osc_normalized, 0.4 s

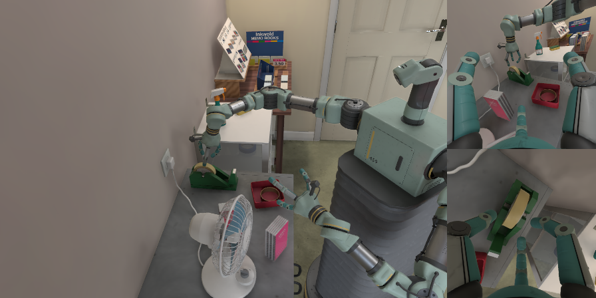R 551 -576 174, 20 -19 -96, -61 -79 3, 56, tips 0 -55 147, 23 13 147, -23 13 146. L 435 -135 290, 5 -100 0, -96 -5 27, 142, tips 0 82 146, 71 -41 147, -71 -41 147. Base. Camera 947 504 1107, -32 -72 -62, -88 46 -8

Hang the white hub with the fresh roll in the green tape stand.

[-0.098, 0.092, 0.092, 0.000, 0.000, 0.000, 0.22, 0.000, 0.000, 0.000, 0.000, 0.000, 0.000, 0.000, 0.000, 0.000, -0.002, 0.001, 0.001, 0.000, 0.000, 0.000, -1.00, 0.000, 0.000, 0.000, 0.000, 0.000, 0.000, 0.000, 0.000, 0.000, 0.000, 0.000, 0.000]
